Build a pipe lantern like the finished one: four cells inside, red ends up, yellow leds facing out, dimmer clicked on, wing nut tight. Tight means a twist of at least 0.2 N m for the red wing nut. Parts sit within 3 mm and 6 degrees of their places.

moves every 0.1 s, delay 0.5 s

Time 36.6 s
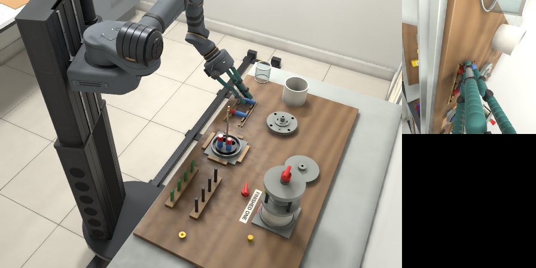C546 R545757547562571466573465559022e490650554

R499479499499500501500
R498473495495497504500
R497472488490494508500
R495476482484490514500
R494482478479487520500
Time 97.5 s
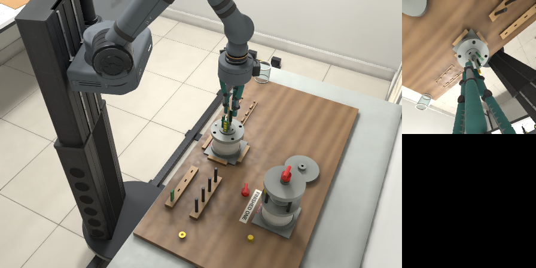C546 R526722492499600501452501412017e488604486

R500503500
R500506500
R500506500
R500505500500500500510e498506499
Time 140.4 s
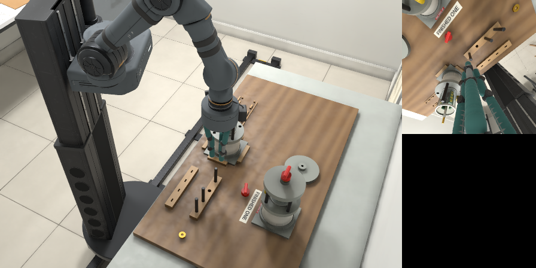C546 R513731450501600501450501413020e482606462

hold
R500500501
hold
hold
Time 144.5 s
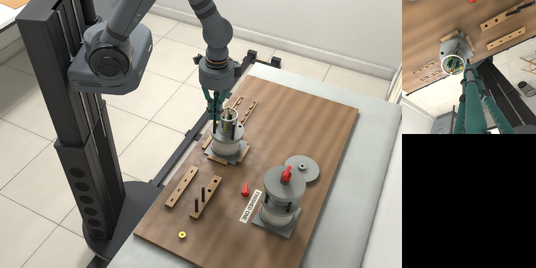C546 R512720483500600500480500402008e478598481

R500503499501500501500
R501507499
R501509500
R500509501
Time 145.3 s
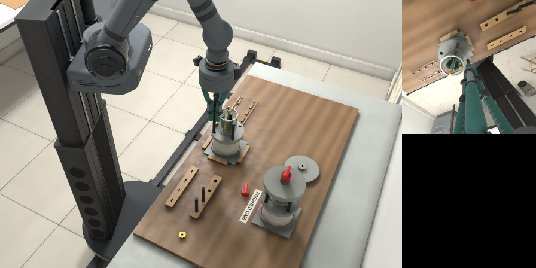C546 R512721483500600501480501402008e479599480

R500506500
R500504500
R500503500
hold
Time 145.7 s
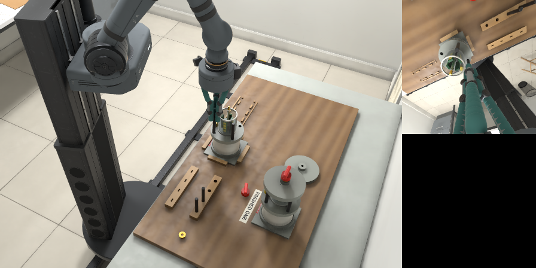C546 R512721483500600501480501402008e479599481

R499503501
hold
R499503500
R499503499
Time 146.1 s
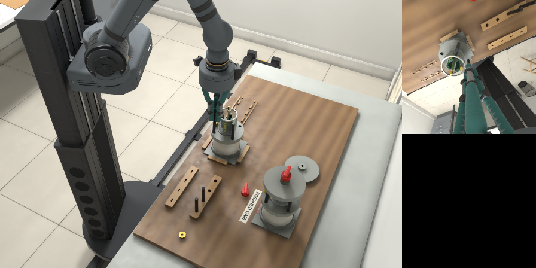C546 R512721483500600501480501402008e479599480

hold
R499503499
R500503499500500500500
hold
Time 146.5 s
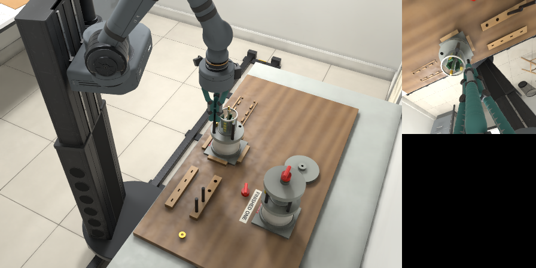C546 R512721483500600501480501402008e479599481

R501503499
R501503500
hold
R500503501
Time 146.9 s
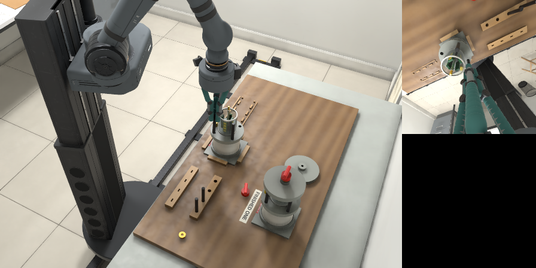C546 R512721483500600502480502402008e479599480

R500505501
R500506500
R500508500
R500509499
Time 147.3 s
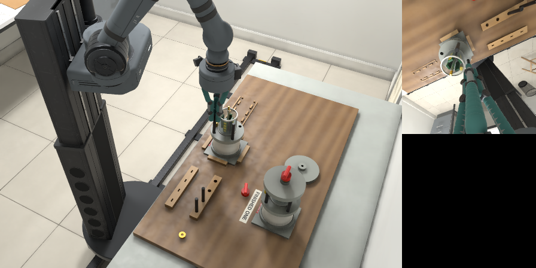C546 R512721483500600502480502402008e479599480

hold
R500510500
hold
hold
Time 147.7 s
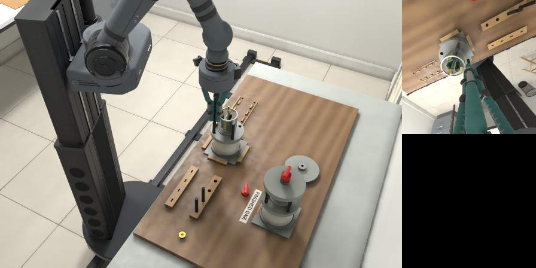C546 R512721483500600501480501402008e479599480

R500506500
R500502500
R500499500
R499496500
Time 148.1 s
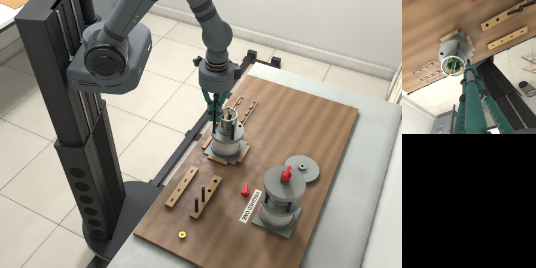C546 R512721483501600502480502402008e479599480

R499496500
hold
hold
hold
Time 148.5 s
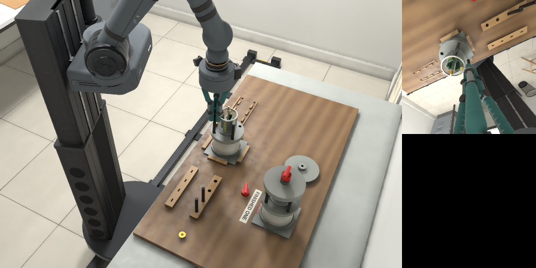C546 R512721483500600502480502402008e479599480

hold
hold
hold
R500501500500500498500
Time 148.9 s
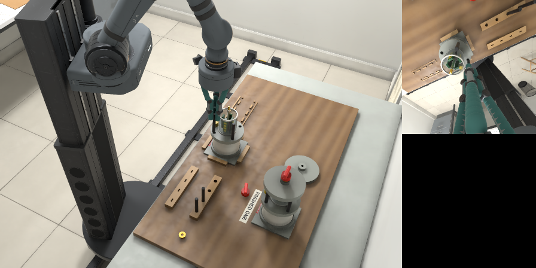C546 R512720483500600502480502402008e478598480

R500501500500500497500
R499503500
R499506500
R501508500
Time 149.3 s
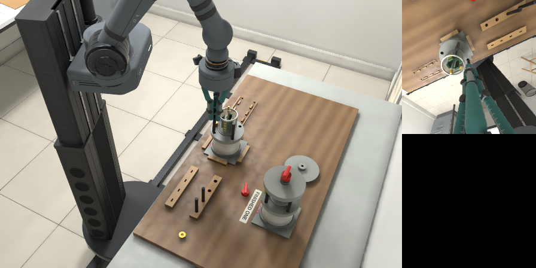C546 R512720483500600502480502402008e478598480

R500508500
hold
hold
R500500500
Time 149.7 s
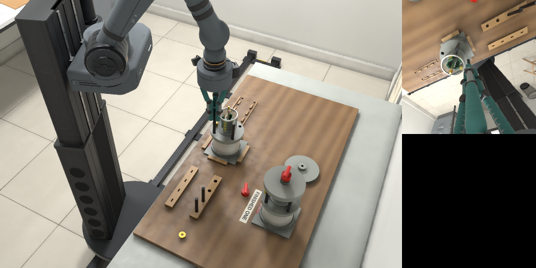C546 R512721483503600501480502402008e477598480

hold
R500500500500500500510
R500500500500500500507
hold
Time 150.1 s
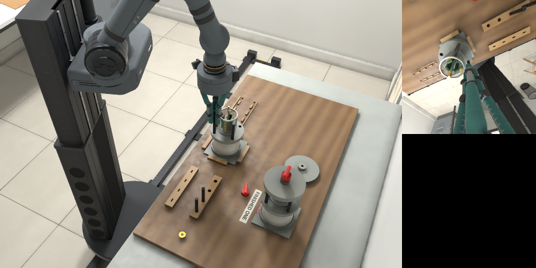C546 R512724483503600501480502402008e479599480

hold
hold
hold
hold
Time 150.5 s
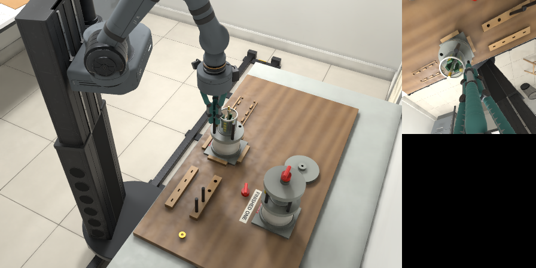C546 R512723483503600502480502402009e479599480

hold
hold
R500491500
R499483499
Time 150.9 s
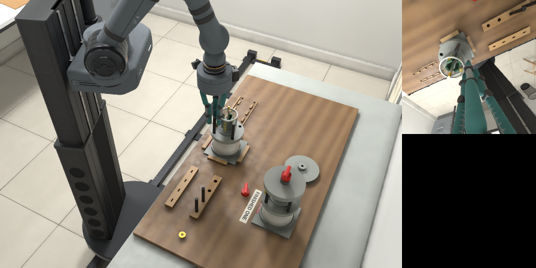C546 R512723483503600502480502402018e479599480

R498482494
R497487486500499500500
R496494474500497500500
R494501463500496501505
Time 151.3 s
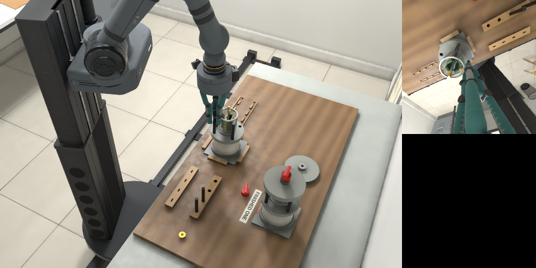C546 R512723483503600501480502402015e479599480

R493506456499495501500
R492509454499494500500
R492512454499494500500
R493514454499494501500
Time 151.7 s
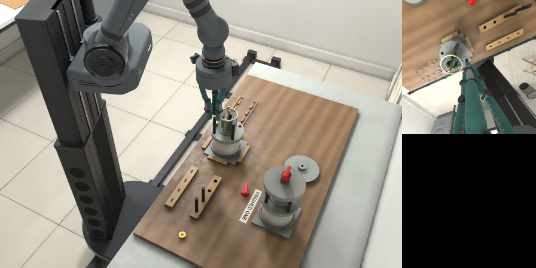C546 R511716480503600501480502402015e473596479

R493516455499494501500
R493517456499494501500
R493520459499494500500
R494522464498495500500
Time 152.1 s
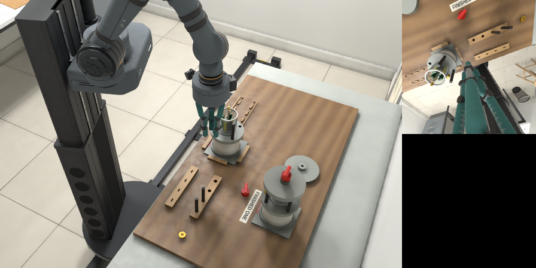C546 R508718462502600502488502401020e472597469

R496523476
R499522488499499500500e504518489
R500519496e506515493
R499515500e507511496
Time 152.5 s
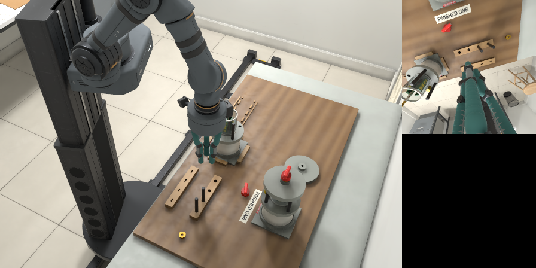C546 R504725442500600502497502400020e473603456

R500509501
R501503500
hold
hold
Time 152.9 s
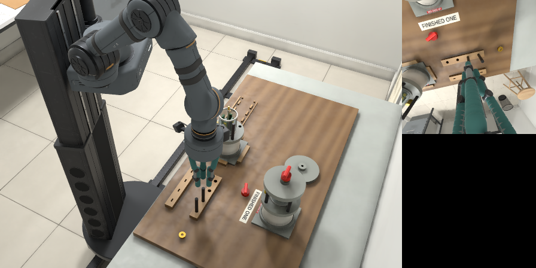C546 R502736431500600501502501400020e476612447

hold
R500505500
R500509500
R500510500
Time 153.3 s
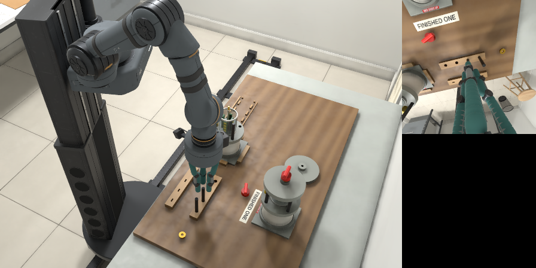C546 R502740430500600500502500400020e477615446

R500509500
hold
R500501500
hold
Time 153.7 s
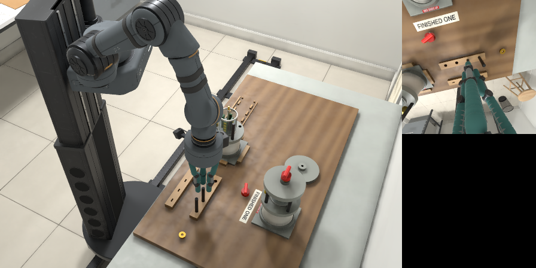C546 R502741430500600500502500400020e478615446

R500500500499500500479
hold
hold
hold
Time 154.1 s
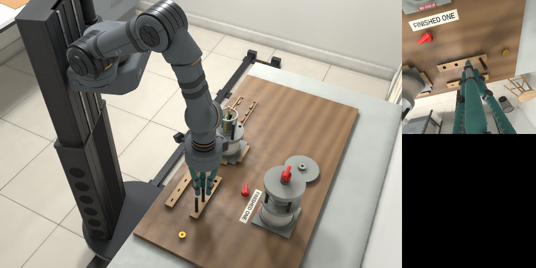C546 R502744430500600500502500400020e479618445

hold
hold
hold
hold
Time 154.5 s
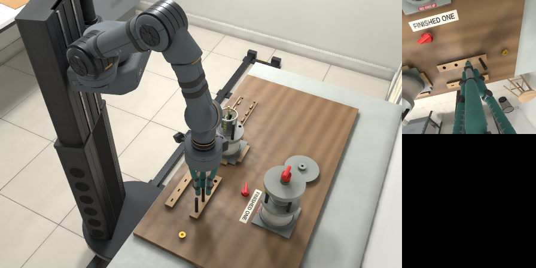C546 R502744430500600499502499400016e480618445

hold
hold
R500491500
R500480501
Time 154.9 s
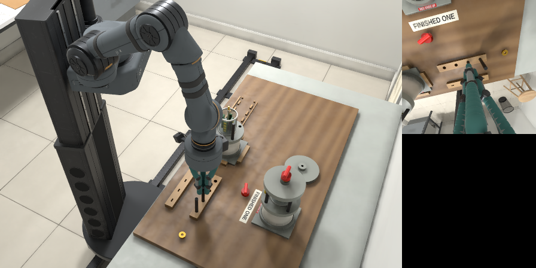C546 R502744430500600499502499400008e480618445

R496473507
R493471514500499500500
R489473525501497500500
R486475534501495501500
R488478540500495501500
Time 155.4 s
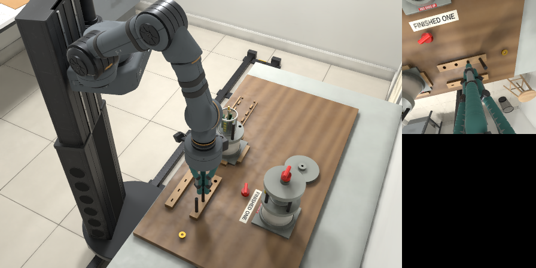C546 R502743430500600499502499400008e479617446

R491481544501495501500
R494484547501494501500
R498485548501494501500
R503487548501494501500
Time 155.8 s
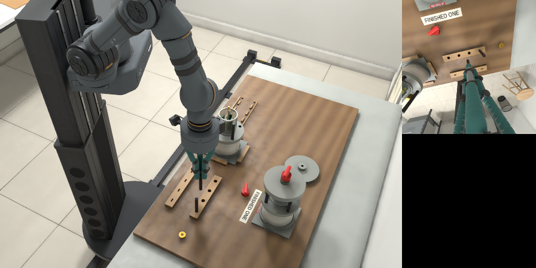C546 R499730437501600499504499400008e472606453

R508488548501494500500
R514489547501494500500e502497523
R519491546501494501500e507500521
R524493543502494501500
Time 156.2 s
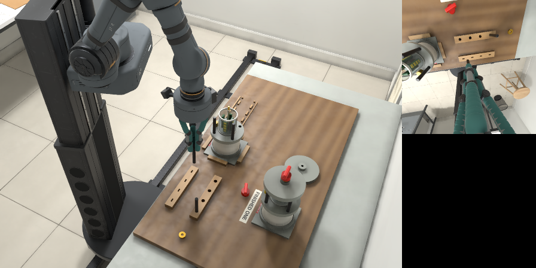C546 R495722456501600499513499401008e466597466

R529495540501494500500
R533498534501495499500
R533501527501496500500
R526506515
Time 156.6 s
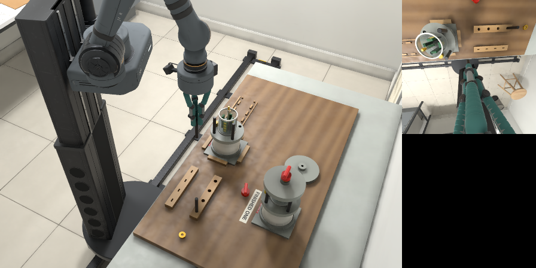C546 R498716476501600499522498402008e465593478

R518510504500499499500
R509512499
R502513499
R500508500
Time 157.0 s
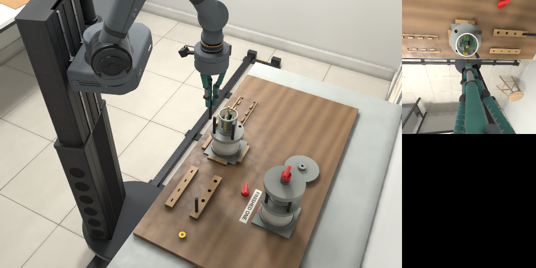C546 R511713494500600499530499405008e474594486

hold
R500500500
hold
hold
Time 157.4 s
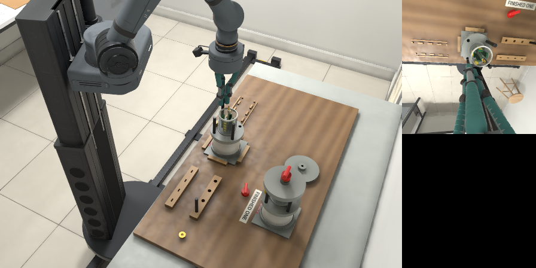C546 R519717497500600500532500405008e482598489

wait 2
R500503500
R499507500
R499509500
R500508500
hold
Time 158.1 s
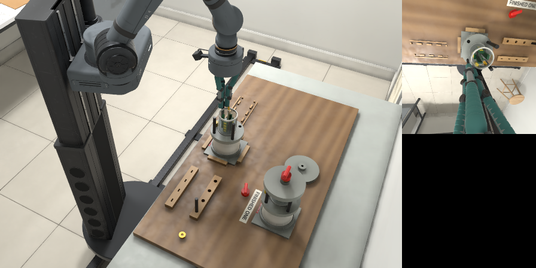C546 R519719497500600500532500405008e484599489

hold
hold
R500500500
R500500500500500500510
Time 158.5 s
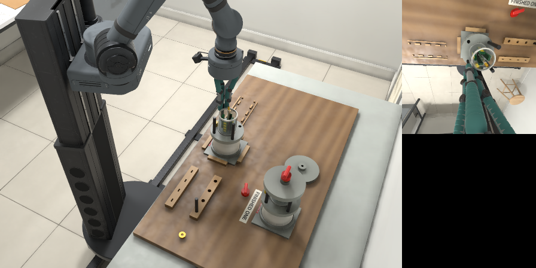C546 R519722497500600500532500405008e485600490

R500500500500500500507
hold
hold
hold
hold
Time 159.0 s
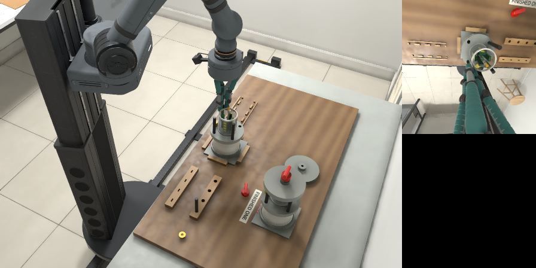C546 R519723497500600500532500405008e486601490

hold
hold
hold
hold
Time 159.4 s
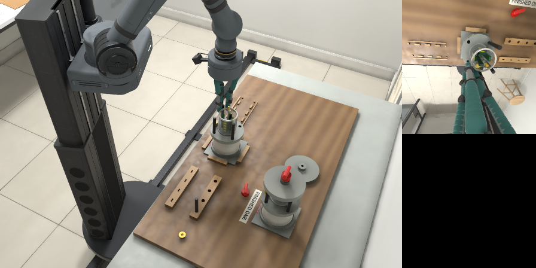C546 R519723497501600500532500405015e486601490

hold
hold
R500491500
R499482499
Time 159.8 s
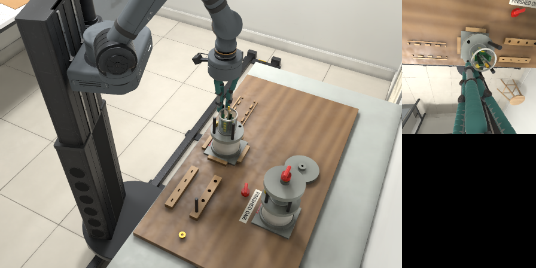C546 R519723497500600500532500405015e486601490

R492482495
R484487488
R475494477500498500500
R468499468500497500505
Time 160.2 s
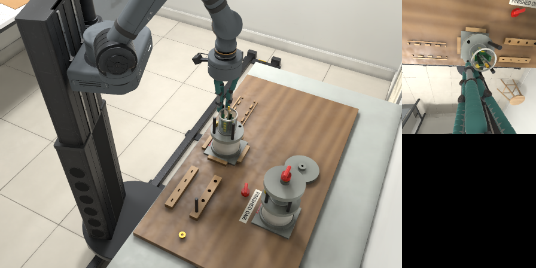C546 R519723497500600500532500405015e486601490

R467502462500497500500
R470505458500496501500
R474507455499496501500
R478509453499496501500
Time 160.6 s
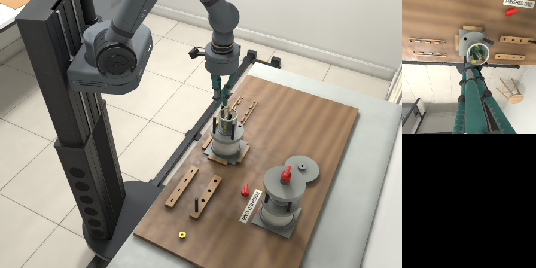C546 R515716495501600500532500405015e479596487

R483510452500495501500
R487510451500495500500
R492511449499496500500
R497512449498496500500
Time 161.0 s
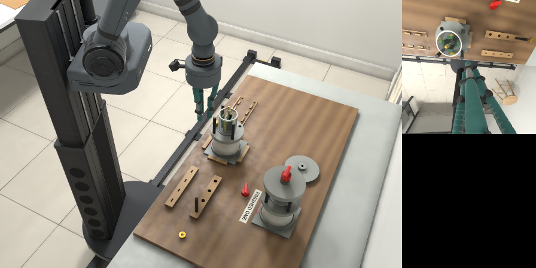C546 R501717479501600500537500407020e468594478

R502514449499495500500e504517469
R506515450499495500500e504519470
R509516453499496500500
R512517458
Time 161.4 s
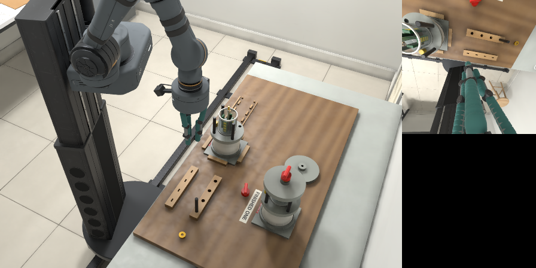C546 R493721458501600501543500410020e465596466

R511518471498499500500
R508519484498499500500
R505518494
R502516499
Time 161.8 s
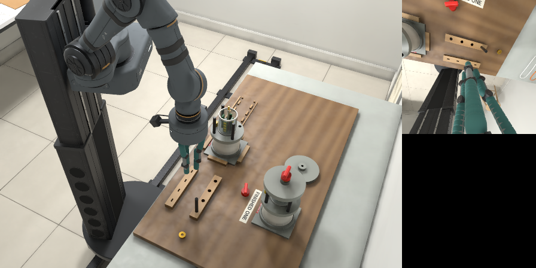C546 R493727435500600501549500413020e466603452

R501510500
hold
hold
hold
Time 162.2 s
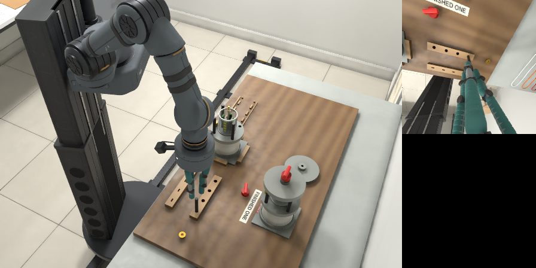C546 R496735422500600500551500414020e471612443

hold
R500505500
R500510500
R501511500
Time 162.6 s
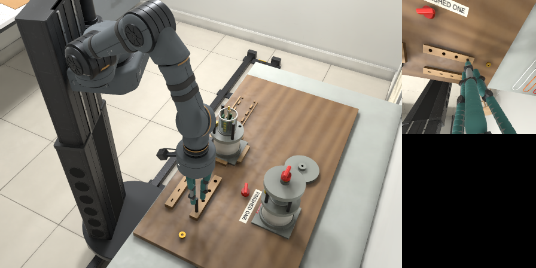C546 R497740421500600499552499414020e473615441

R501509500
R501505500
hold
hold
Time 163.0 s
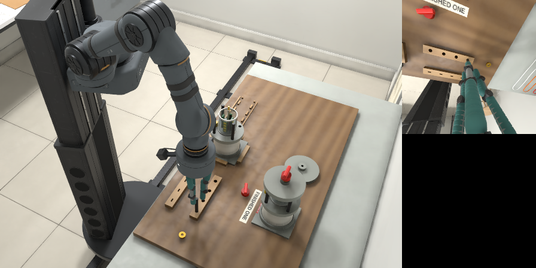C546 R497740421500600499552499414021e473616441

R499500500501499500479
hold
R500500500500500500500
hold
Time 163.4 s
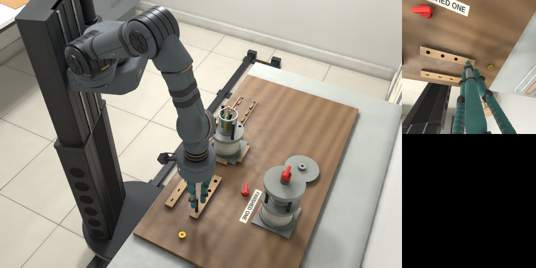C546 R497744421500600499552499414020e475619440

hold
hold
hold
hold
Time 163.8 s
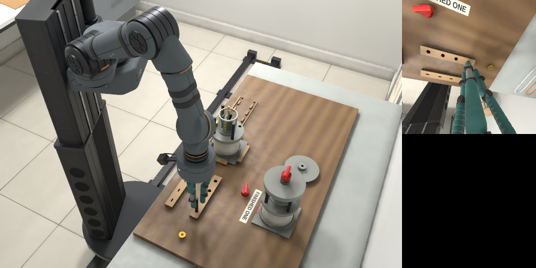C546 R497744421500600500552500415017e475619439

hold
hold
R500490500
R501481501
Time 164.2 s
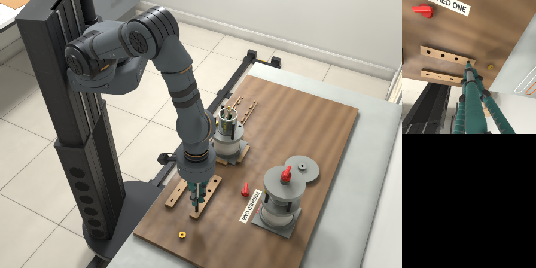C546 R497744421500600500552500415008e475619440

R506478505
R512479511
R521479521500498501500
R527480529500496501500
R530481534500494500500
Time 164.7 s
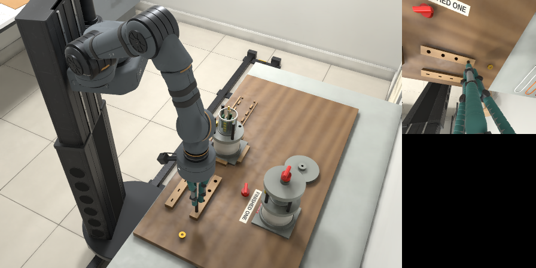C546 R497743421500600500552500415008e474617440

R530483537501494500500
R529484538501494500500
R528484539500494500500
R526485541500494500500e509495526
